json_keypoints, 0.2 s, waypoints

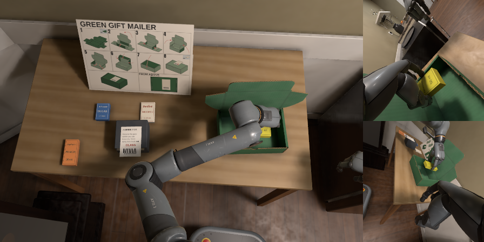R 414 -291 147, -1 0 -100, 57 82 0, 23, tips 17 19 124, 26 74 125, 6 44 74, -13 40 67. L 568 -8 127, 29 4 -96, -14 99 0, 28, tips 16 -17 123, 26 -77 125, 6 -45 64, -13 -42 57. Base. Camera 145 216 1213, 34 5 -94, 12 -99 -2
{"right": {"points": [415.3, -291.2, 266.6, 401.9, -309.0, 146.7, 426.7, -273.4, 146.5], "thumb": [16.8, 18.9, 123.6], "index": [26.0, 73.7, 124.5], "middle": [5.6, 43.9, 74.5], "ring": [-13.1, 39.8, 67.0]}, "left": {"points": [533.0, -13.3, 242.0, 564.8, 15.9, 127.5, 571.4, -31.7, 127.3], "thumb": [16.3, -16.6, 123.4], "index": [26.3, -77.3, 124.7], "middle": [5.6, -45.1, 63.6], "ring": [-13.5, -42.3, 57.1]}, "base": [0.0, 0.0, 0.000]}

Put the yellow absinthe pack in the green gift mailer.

{"right": {"points": [415.0, -291.1, 266.7, 401.7, -308.8, 146.8, 426.4, -273.2, 146.7], "thumb": [16.9, 19.0, 123.6], "index": [26.0, 73.3, 124.5], "middle": [5.6, 43.8, 74.3], "ring": [-13.2, 39.8, 67.0]}, "left": {"points": [535.8, -27.0, 242.6, 569.7, -5.5, 128.3, 574.2, -38.1, 128.2], "thumb": [18.5, -29.6, 121.4], "index": [25.3, -64.3, 122.6], "middle": [5.6, -45.1, 63.5], "ring": [-13.3, -41.5, 57.6]}}
